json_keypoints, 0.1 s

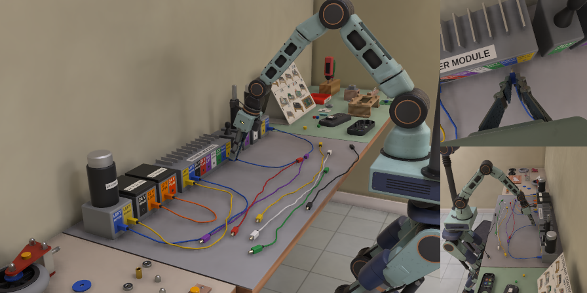R 620 29 54, 38 0 -93, 2 -100 0, 12. Base. Camera -190 1489 661, 48 -81 -33, -86 -50 -3
{"arm": {"points": [575.2, 28.9, 164.8, 620.1, 45.5, 53.6, 620.7, 13.3, 53.7]}, "base": [0.0, 0.0, 0.000]}

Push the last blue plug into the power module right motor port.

{"arm": {"points": [584.5, 26.8, 165.6, 629.1, 38.0, 54.3, 629.4, 17.5, 54.2]}, "base": [0.0, 0.1, 0.000]}
